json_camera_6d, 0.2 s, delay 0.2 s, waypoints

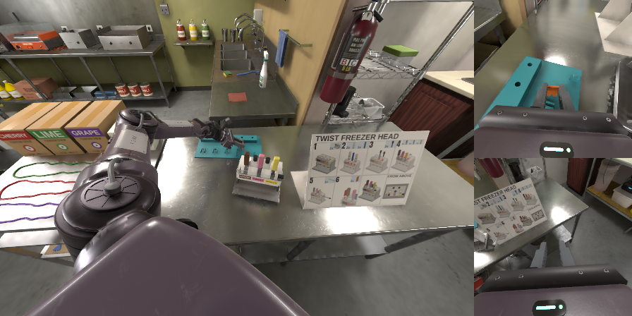R 584 222 112, 33 -7 94, 90 33 -30, 24. L 27 -78 874, 80 27 53, 19 72 -67, 22. Base. Head 41 47. Camera 640, 0 -68 -73
{"right": {"position": [0.584, 0.222, 0.112], "rotation": [0.286, -0.943, -0.169, 0.898, 0.326, -0.297], "gripper": 0.024}, "left": {"position": [0.027, -0.078, 0.874], "rotation": [0.561, -0.642, -0.523, 0.195, 0.716, -0.671], "gripper": 0.022}, "base": [0.000, 0.000, 0.000], "head": [0.713, 0.821]}

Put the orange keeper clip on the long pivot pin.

{"right": {"position": [0.585, 0.223, 0.112], "rotation": [0.283, -0.946, -0.160, 0.899, 0.320, -0.299], "gripper": 0.024}, "left": {"position": [0.026, -0.096, 0.845], "rotation": [0.561, -0.644, -0.520, 0.204, 0.717, -0.667], "gripper": 0.000}, "base": [0.000, 0.000, 0.000], "head": [0.696, 0.821]}
